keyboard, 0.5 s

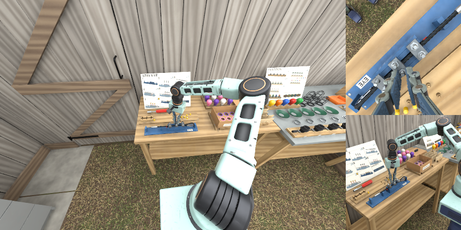R 28 645 548, 0 100 1, -92 -1 40, 12. Base. Camera 725, 0 73 69, 100 0 0

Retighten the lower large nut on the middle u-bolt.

> a4 q35 z15
